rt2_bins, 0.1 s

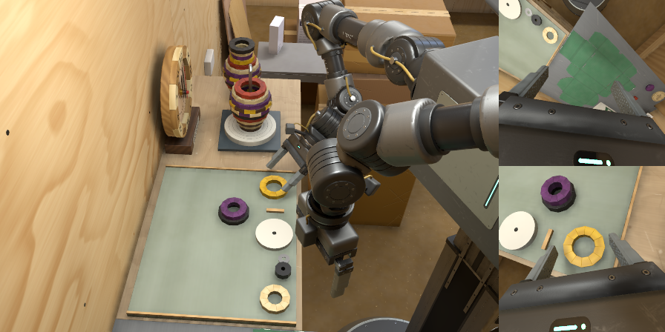R 291 -438 60, 71 2 -70, 3 -100 0, 90. L 454 59 395, 0 0 -100, 0 100 0, 110. Base. Camera 741 461 1091, -26 -66 -70, -93 37 0

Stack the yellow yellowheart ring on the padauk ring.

0 131 128 123 128 128 128 46 128 128 128 128 128 128 0 128 128 128
